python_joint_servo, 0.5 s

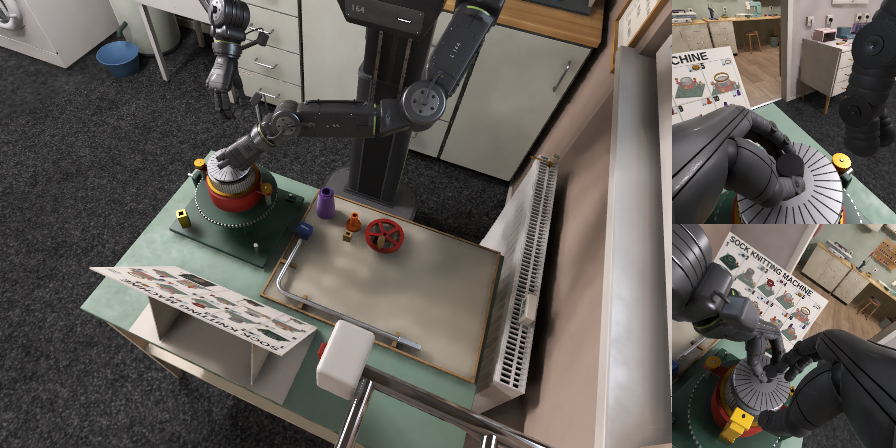R joints 75 82 -91 136 44 -54 73, 431 -250 327, 2 19 -98, 100 -2 2, 40, tips 13 13 105, 20 66 106, 5 66 106, -8 34 55, -18 33 50. L joints 55 -3 -81 69 36 -37 78, 509 -245 239, -18 -62 -77, -96 27 1, 21, tips 13 -22 104, 20 -55 105, 5 -56 105, -9 -36 47, -18 -35 43. Torso joints 841. Base. Camera 1046 237 981, -52 -18 -83, -38 92 4
right.servo_j([1.306, 1.430, -1.590, 2.374, 0.774, -0.937, 1.273])
right.gripper.move(0.040)
right.move_thumb(0.013, 0.013, 0.105)
right.move_index(0.020, 0.066, 0.106)
right.move_middle(0.005, 0.066, 0.106)
right.move_ring(-0.008, 0.034, 0.055)
right.move_little(-0.018, 0.033, 0.050)
left.servo_j([0.967, -0.053, -1.411, 1.196, 0.627, -0.639, 1.356])
left.gripper.move(0.021)
left.move_thumb(0.013, -0.022, 0.104)
left.move_index(0.020, -0.055, 0.105)
left.move_middle(0.005, -0.056, 0.105)
left.move_ring(-0.009, -0.036, 0.047)
left.move_little(-0.018, -0.035, 0.043)
torso.move(0.841)
base.move(0.000, 0.000, 0.000)

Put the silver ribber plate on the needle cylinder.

right.servo_j([1.306, 1.431, -1.590, 2.375, 0.774, -0.938, 1.273])
right.gripper.move(0.041)
right.move_index(0.019, 0.066, 0.106)
right.move_little(-0.017, 0.033, 0.049)
left.servo_j([1.002, -0.052, -1.488, 1.176, 0.634, -0.590, 1.422])
left.gripper.move(0.006)
left.move_thumb(0.019, -0.051, 0.093)
left.move_index(0.018, -0.041, 0.100)
left.move_middle(0.005, -0.040, 0.099)
left.move_ring(-0.009, -0.035, 0.047)
